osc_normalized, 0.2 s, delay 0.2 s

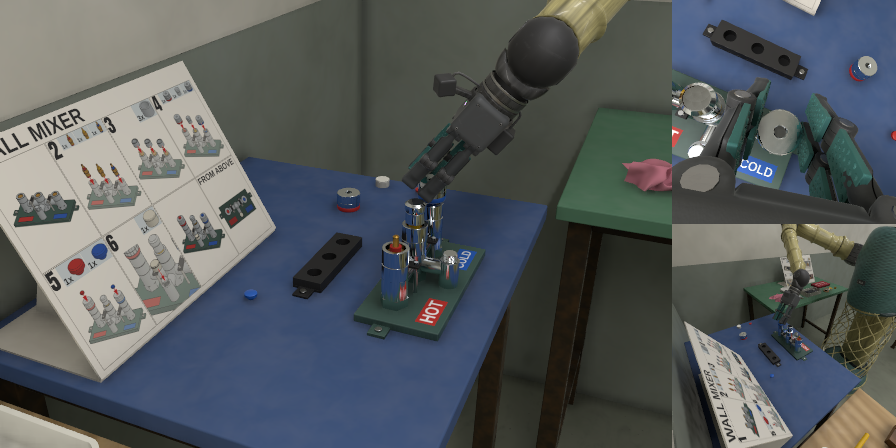R 785 27 986, 57 19 -80, 32 -95 0, 37. Camera 335 876 1390, 52 -73 -45, -82 -58 -1

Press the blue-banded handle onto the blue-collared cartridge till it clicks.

[0.000, 0.000, -0.030, 0.000, 0.000, 0.000, 0.52]
